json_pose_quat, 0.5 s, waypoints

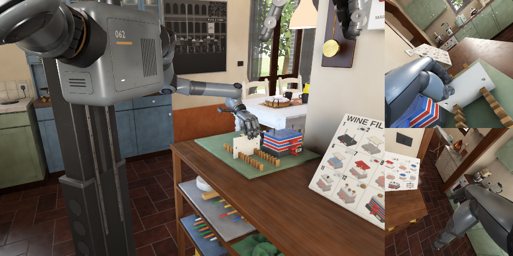R 554 -145 522, 0 0 -100, 100 0 0, 96, tips 17 -13 122, 29 106 123, 6 107 125, -18 107 121. L 332 522 105, 27 -23 -93, -72 60 -36, 0, tips 16 -39 123, 24 -53 124, 6 -54 125, -13 -55 121. Base. Camera 569 -582 499, -42 86 -30, 90 43 -3
{"right": {"position": [0.554, -0.145, 0.522], "rotation": [0.000, -0.707, -0.707, 0.000], "gripper": 0.096, "thumb": [0.017, -0.013, 0.122], "index": [0.029, 0.106, 0.123], "middle": [0.006, 0.107, 0.125], "ring": [-0.018, 0.107, 0.121]}, "left": {"position": [0.332, 0.522, 0.105], "rotation": [0.077, -0.417, 0.891, -0.164], "gripper": 0.000, "thumb": [0.016, -0.039, 0.123], "index": [0.024, -0.053, 0.124], "middle": [0.006, -0.054, 0.125], "ring": [-0.013, -0.055, 0.121]}, "base": [0.000, 0.000, 0.000]}

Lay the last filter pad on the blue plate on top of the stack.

{"left": {"position": [0.332, 0.521, 0.140], "rotation": [0.042, -0.425, 0.899, -0.099], "thumb": [0.022, -0.071, 0.105], "index": [0.022, -0.034, 0.115], "middle": [0.006, -0.043, 0.119], "ring": [-0.012, -0.048, 0.118]}}
